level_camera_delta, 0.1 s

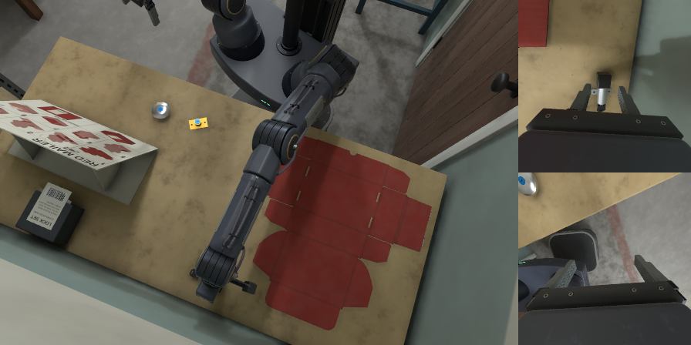R -342 889 728, 0 100 0, -78 0 62, 110. L -112 999 -43, -11 97 -19, -43 -22 -87, 50. Base. Camera 1049, 1 97 26, 100 -1 0

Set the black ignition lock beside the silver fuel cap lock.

R500500500 L498521495500500500500 B500500500
